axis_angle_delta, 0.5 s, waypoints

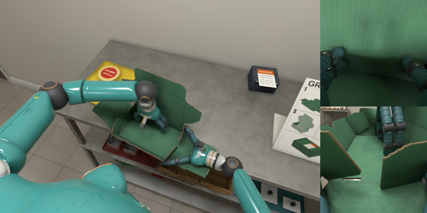R 422 -71 880, 17 97 -18, 98 -15 8, 126, tips 0 -88 138, 12 86 139, -12 85 140. L 474 46 879, 9 -1 -100, -1 100 -1, 92, tips 0 55 145, 12 -54 146, -12 -53 147. Base. Camera 25 -158 1633, 58 21 -79, 34 -94 0

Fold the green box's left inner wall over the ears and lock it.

right position: 0.5 0.5 2.0; rotation: 0.70 0.70 0.12 2.5; thumb: 0.0 0.4 0.2; index: 0.0 -0.8 0.5; middle: 0.0 0.0 0.0
left position: 0.0 -0.1 -1.4; rotation: -0.93 0.32 0.18 0.1; gripper: 7.6; thumb: 0.0 -1.4 0.1; index: 0.0 0.4 0.2; middle: 0.0 0.0 0.0
base: 0.0 0.0 0.0
